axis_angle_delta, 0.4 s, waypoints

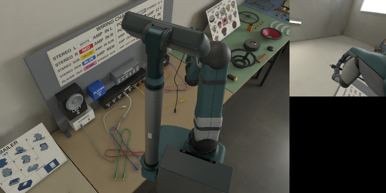R 508 224 644, 35 80 50, 83 -51 24, 0, tips 17 35 106, 18 56 108, 7 45 63. Base. Camera -473 30 1326, 59 24 -77, 38 -93 0

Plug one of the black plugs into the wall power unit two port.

position: -3.1 7.4 -13.1; rotation: -0.10 0.57 0.82 13.1; gripper: 0.0; thumb: 0.1 0.6 -0.3; index: 0.1 -0.5 -0.3; middle: 0.0 0.0 0.0
base: 0.0 0.0 0.0
